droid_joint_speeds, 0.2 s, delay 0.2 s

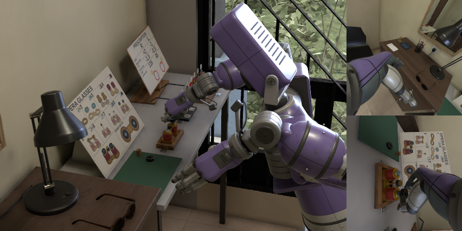R joints 108 95 -96 121 45 -37 3, 473 -424 77, 33 -47 -82, 82 57 0, 13, tips 18 27 107, 18 65 108, 6 45 62, -11 43 56. L joints 102 138 -37 133 123 -62 80, 296 363 382, 48 -57 -67, -62 -76 20, 96, tips 15 12 123, 21 -106 124, 4 -106 125, -13 -107 122. Torso joints 411. Base. Camera 162 1536 1169, 13 -87 -48, -99 -14 -2

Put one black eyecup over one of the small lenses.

[0.00, 0.00, 0.00, 0.00, 0.00, 0.00, 0.00, 1.00, 0.000, 0.000, 0.000, 0.000, 0.000, 0.000, 0.000, 0.000, 0.000, 0.000, 0.000, 0.000, 0.00, 0.00, 0.00, 0.00, 0.00, 0.00, 0.00, 0.00, 0.000, 0.000, 0.000, 0.000, 0.000, 0.000, 0.000, 0.000, 0.000, 0.000, 0.000, 0.000, 0.000, 0.000, 0.000, 0.00]
